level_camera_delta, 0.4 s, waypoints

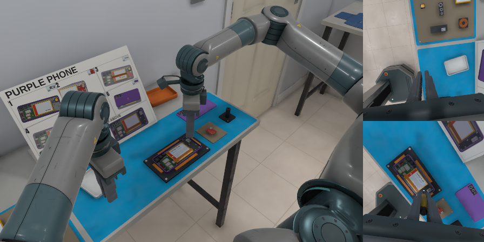R 30 616 654, 0 100 0, 3 0 100, 14. L -172 570 383, 0 100 0, -70 0 71, 9. Base. Camera 1545, 0 66 75, 100 0 0

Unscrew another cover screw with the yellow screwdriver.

R500498501500601500486 L500500499500500499501 B500500500
